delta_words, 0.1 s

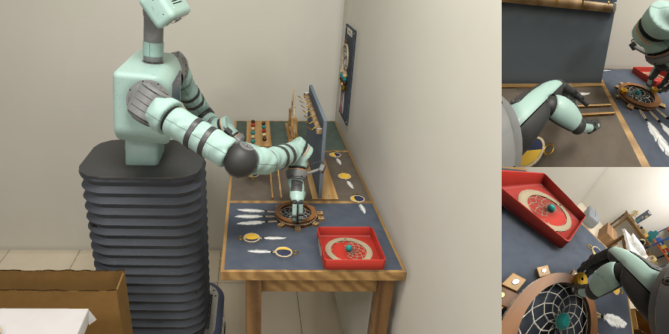R 145 761 1265, 1 100 0, -18 0 -98, 20, tips 13 22 105, 21 54 106, 5 55 106. L 29 719 1524, 18 67 -72, -97 0 -24, 20, tips 13 -17 105, 13 -62 105, 5 -36 62. Base. Camera 798, 0 42 91, 100 0 0

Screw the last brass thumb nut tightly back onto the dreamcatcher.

R right 0 close 17t501512497i499495498m500493498 L right 0 open 1t500500500i500500500m500500500 B500500500
